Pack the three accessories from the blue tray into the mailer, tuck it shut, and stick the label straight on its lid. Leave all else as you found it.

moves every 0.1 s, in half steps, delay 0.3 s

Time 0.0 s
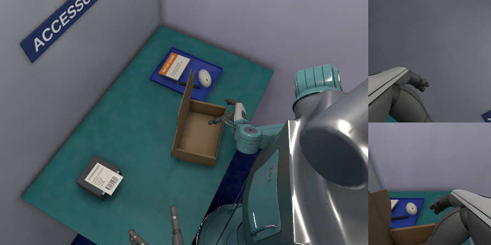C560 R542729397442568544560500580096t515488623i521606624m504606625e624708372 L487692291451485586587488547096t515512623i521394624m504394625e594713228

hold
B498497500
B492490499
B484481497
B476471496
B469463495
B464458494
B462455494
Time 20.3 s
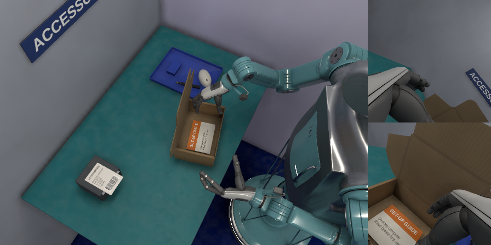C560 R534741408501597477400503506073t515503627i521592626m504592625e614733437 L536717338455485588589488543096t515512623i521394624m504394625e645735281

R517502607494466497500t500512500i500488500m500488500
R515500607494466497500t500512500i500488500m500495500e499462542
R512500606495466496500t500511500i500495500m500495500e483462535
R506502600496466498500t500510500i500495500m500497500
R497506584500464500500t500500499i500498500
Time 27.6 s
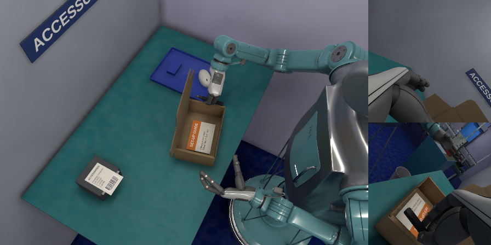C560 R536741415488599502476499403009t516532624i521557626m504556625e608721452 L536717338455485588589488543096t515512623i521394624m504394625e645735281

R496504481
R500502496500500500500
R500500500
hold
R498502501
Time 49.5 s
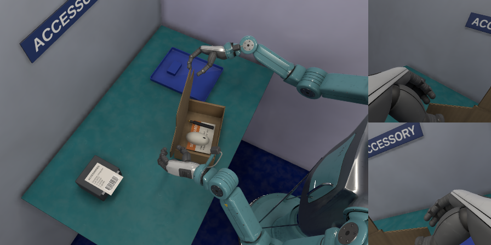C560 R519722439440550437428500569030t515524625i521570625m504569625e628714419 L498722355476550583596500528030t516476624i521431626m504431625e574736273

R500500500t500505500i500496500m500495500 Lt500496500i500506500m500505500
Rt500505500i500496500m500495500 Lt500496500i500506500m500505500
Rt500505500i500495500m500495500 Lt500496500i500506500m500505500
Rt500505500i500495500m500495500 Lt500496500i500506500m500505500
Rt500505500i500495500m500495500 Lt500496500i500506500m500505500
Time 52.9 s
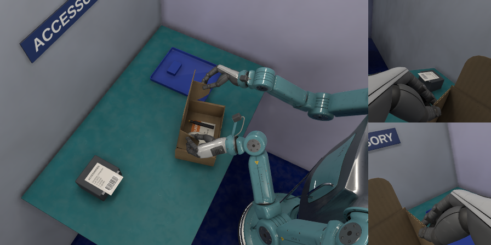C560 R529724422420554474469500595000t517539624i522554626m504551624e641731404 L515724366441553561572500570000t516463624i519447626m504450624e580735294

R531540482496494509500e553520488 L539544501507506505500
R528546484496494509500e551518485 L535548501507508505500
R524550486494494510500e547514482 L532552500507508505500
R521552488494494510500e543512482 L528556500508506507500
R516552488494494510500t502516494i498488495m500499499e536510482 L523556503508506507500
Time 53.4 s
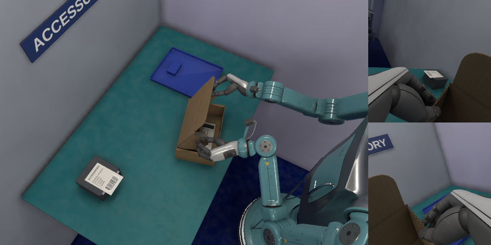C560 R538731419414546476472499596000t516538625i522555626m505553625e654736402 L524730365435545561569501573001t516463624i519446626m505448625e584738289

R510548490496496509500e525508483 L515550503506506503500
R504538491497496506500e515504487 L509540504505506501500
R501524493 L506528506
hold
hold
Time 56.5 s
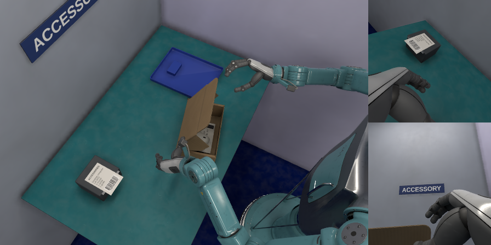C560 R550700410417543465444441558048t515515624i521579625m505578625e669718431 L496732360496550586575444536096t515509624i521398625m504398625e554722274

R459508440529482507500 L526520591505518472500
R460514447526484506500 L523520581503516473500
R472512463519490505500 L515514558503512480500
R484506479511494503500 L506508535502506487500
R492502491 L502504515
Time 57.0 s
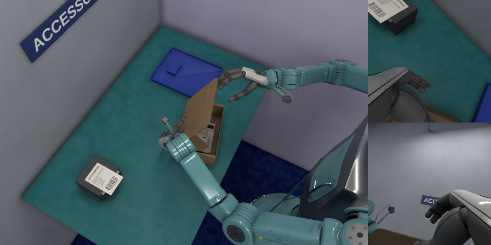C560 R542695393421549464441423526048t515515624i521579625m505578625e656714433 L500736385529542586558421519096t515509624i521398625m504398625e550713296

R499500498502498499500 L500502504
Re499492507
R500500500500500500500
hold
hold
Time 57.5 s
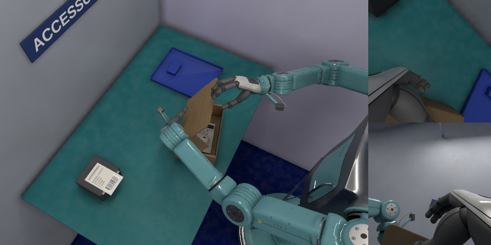C560 R537697387421551465442420515048t515515624i521579625m505578625e651713432 L503738394538537585550415515096t515509624i521398625m504398625e549706305

R490504506498496497500t500503500i500497500m500498500 L507506496
R479512512499494494500t500505500i500495500m500495500 L515510494501498497500
R475522512499496494500i500495500 L517514493501496495500
R479530507t500504500i500495500m500496500 L517514493
R484528504500498500500t500504500i500496500m499496500 L518514495501498497500
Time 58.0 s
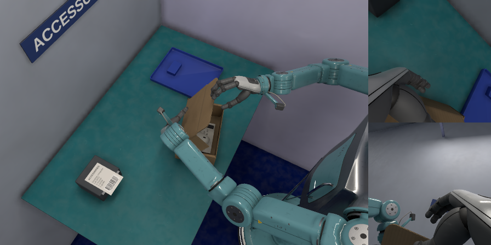C560 R537697387422551464441420514047t515516624i521579625m505578625e650712433 L503738394538537585550415515096t515509624i521398625m504398625e549707305

R489522501t500504500i500496500m499496500 L514510497501498497500
R496512500t500504500i500496500m500496500 L508506498
Rt500504500i500496500m500495500
R500500500t500504500i500496500m500495500
Rt500504500i500496500m500495500
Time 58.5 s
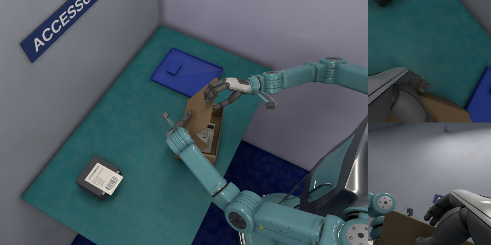C560 R532704389425553461438422513033t515523624i521571625m504570625e648711433 L507742393537535586547413515096t515509624i521398625m504398625e552712302

Rt500504500i500496500m500495500
Rt500504500i500496500m500495500
Rt500504500i500496500m500495500
Rt500504500i500496500m500495500
Rt500504500i500496500m500495500
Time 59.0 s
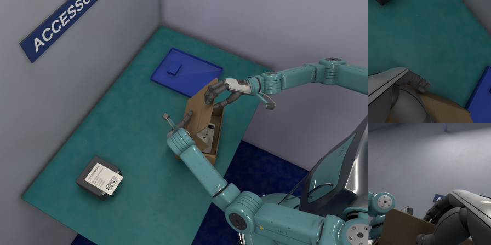C560 R531704389425553462438422513020t515528624i521564625m504563625e648712433 L508742392537535586547413515096t515509624i521398625m504398625e552713302

Rt500505500i500495500m500495500
Rt500505500i500495500m500495500
Rt500505500i500495500m500495500
Rt500505500i500495500m500497500
Rt500503499i500498499m500499499
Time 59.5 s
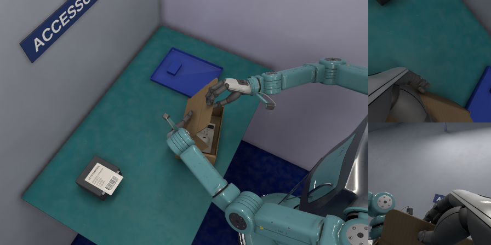C560 R531704389425553461438422513008t515534624i521559625m504556625e648712433 L508742392537535586547413515096t515509624i521398625m504398625e552713302

Rt500508497i499495498m500498499
Rt501514495i499491496m501496498
Rt501515494i499490496m501495497
R503500501500500504500t501515494i499489495m500494497
R504502500502500508500i499489496
R504502500502500512500m500495498
R506504499503500517500
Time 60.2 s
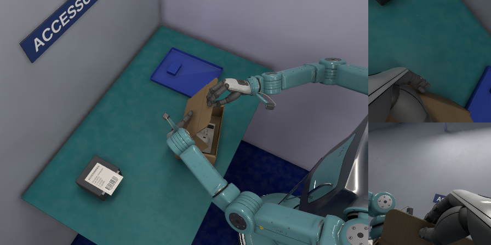C560 R531704389425553462438422513000t516539624i521554625m505551625e648712433 L508742392537535586547413515096t515509624i521398625m504398625e552713302

R510508497505500525500 L501500502499500503500
R512510498506500531500 L503500501
R512512498508500534500 L503500501499500503500
R512514498508500534500 L502500499499500503500
R512514498506500535500 L500500500499500503500
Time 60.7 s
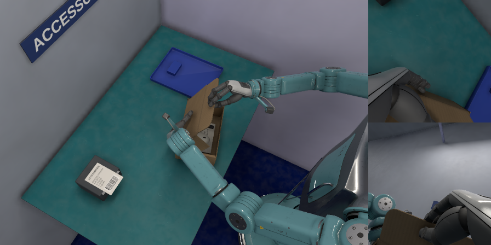C560 R532705389419546462447416511000t516539624i521554626m504550625e651720426 L508742392537535586547413515096t515509624i521398625m504398625e552713302

R512514498506500535500
R511514499507502537500e492532429
R508514498507502537500e482524436
R508514498506500535500e479514450 L500500500499500498500
R508518498507500533500t498514495m501497498e474508462
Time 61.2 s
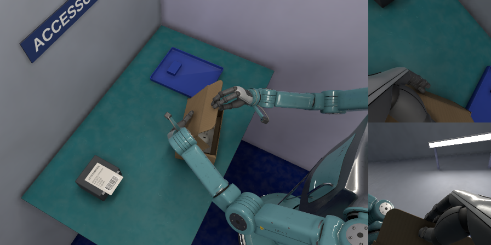C560 R536707389408519464478403504000t517539624i521555626m504550625e654733409 L508742393536537586550415516096t515509624i521398625m504398625e553713301

R512528498507500528500 L500500500501500497500
R516542496503500521500 L499500498502500496500
R510550497500500509500 L497500499502500496500
R500554500500500496500t498512496i499485494m500494497 L498500501500500496500
R490554503498498488500 L498500501500500496500
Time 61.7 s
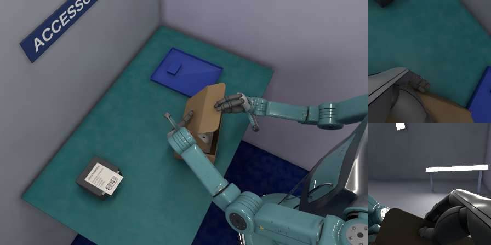C560 R539711388406494466508400498000t517539624i521557626m505550625e650737397 L508742393536536586549414516096t515509624i521398625m505397625e552713302

R484552504497498483500i499489495m500491496 Lm499502501
R480540505498500485500
R480530505498500488500t501515494i499494497m500492496 Lm498503501
R484522504499500489500
L500502500501500497500m497505500
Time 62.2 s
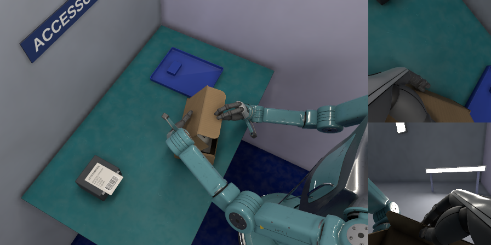C560 R540723388407493465508400499000t515539624i522552625m505553626e649737395 L508742392537534586546413515096t515509624i521398625m505396625e552712302

hold
Rt504515495i499495498 Lm497506500
R495514503t503511497i499496499m500490497 L501502502
R496520500497500486500t501504499i500499500m500497499 L502502503
R497526499495498480500t500499500i501500500m500501500 L500502504m497506501
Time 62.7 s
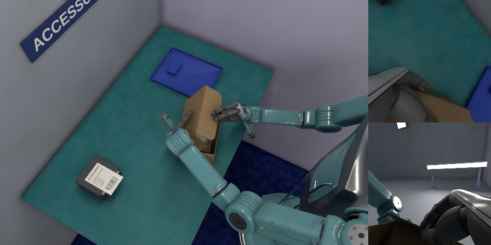C560 R538726388406497466504400500001t513538624i521551624m504558627e647737394 L507742392537534587546413514096t515509624i521398625m505395625e552712302

R498528497495498475500i500501499 L499500507499498498500
R499528494496498472500t501499499i500501499m500498498 L500500509
R499528494496498468500t501500499i500503500m500496498 L504500507498500504500m498505501
R498526497493498463500t502497499i500507500m500497497 L507502505495500512500m499504501
R503520498492498458500t503492499i500512501m500501497 L510502506494500517500m500503500
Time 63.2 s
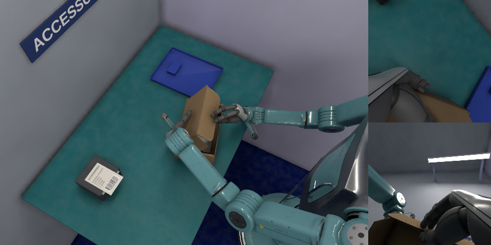C560 R538730388406506465493400502010t512534625i522552624m504566629e650738395 L507742393536534587546413515096t515509624i521398625m503398625e552712302

R510518497492500458500t502491500i500513501m500504497 L512502505494500522500
R514516497491500459500m500503497 L514504504492500523500m501501500e506514487
R512514498492500461500m500501498 L514504504491500524500e505512488
R512514498493500463500 L512506505491500524500m501500500e508512493
R513516499494500465500i499501500 L512506505492500523500m500499500e510512494
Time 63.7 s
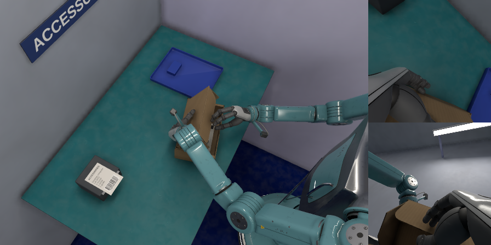C560 R540737387413534464461408508027t514526624i522566625m504570625e660737402 L509743394531543585558421519095t515509624i521398625m503401625e554714302

R509514500494500473500m500500501 L509506504496500516500
R504510500496500484500m500500502 L506506503497500511500t498499500m500498500
R501506502498500492500
R498502501m499501502 L501502502499500503500t497498500m500498500
hold
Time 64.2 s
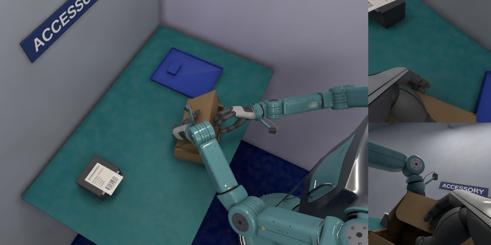C560 R544741386426555461436424513030t514524624i521569625m505569623e664731416 L511744395522553582572434524096t517509624i521398625m504399626e555717300

hold
Rm499502501 Lt496498501
R499504498500500496500 L502502499499500505500
R504512495499500489500 L506504499495500512500
R508520491498500488500 L510508497493502520500t496498500
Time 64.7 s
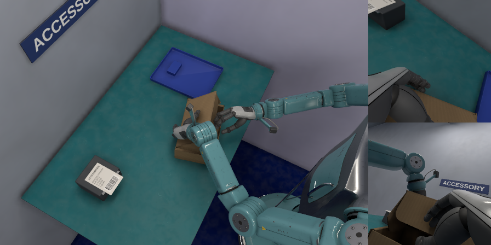C560 R544742386427557461435426514030t514524624i521569625m504568625e664729418 L512744395521554582573436524096t516509624i521398625m504397626e556717300

R508524491497502486500m500502501 L513512499491502528500
R510520490498500488500m500503501 L514516501489502534500
R512510493499500494500 L516518504487502537500t495497500
R518498495499500498500m501505501 L517520506486500536500
R522486494 L517522506488500535500t493495500
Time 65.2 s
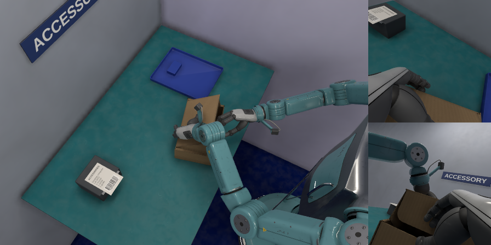C560 R547746384433563460428433516029t514524624i521569625m503567625e665728420 L513745395512561579582449527096t517510624i521398625m504397626e557719298

R520480495m500506501 L513522506488500535500t492496500
R512482498m500505501 L510522506488500535500t492496500
R504488500m500499500 L508516502491500528500t495495500
L505512501493500520500e504502502
R485504502498498497500m500497499 L503508501496500514500t497496500
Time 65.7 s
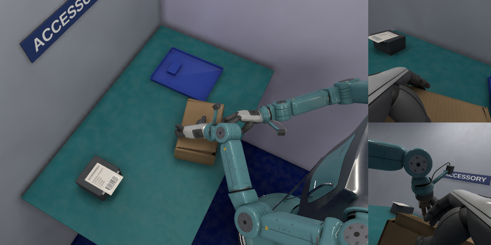C560 R552745383434564460426434516031t514524624i521569625m504571626e669727421 L516749395495569573593476529096t515509623i521398625m504397626e561723298

R465516506498498492500 Lm500501500
R459526509500500491500 Lt497497500m501502500
R473532506499500494500
R490532503 L498508501
R498528501 Lt497497501
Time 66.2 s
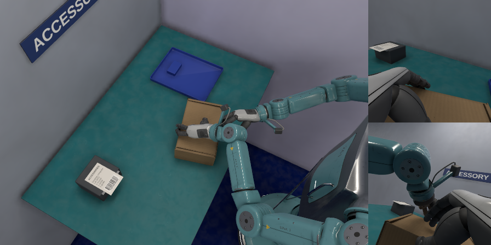C560 R548746383437566459424437516030t514524624i521569625m504569625e666726423 L517750396484570570595492530094t514506623i521398625m504397625e562724299

R501518502
R500508500 Lt497497500m499502500
hold
hold
hold
